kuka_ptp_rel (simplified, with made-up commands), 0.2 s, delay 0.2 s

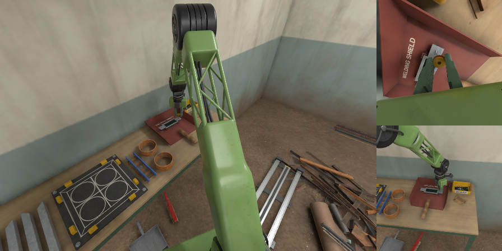R joints 5 43 98 0 39 -158, 886 -74 870, 0 0 -100, -45 -89 0, 25. Torso joints 591. Base. Camera 20 166 1523, 73 -26 -64, -34 -94 0

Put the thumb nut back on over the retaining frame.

PTP_REL {A1 -0.04, A2 0.17, A3 -0.16, A4 0.02, A5 -0.09, A6 -1.08}
GRIP(19.1)
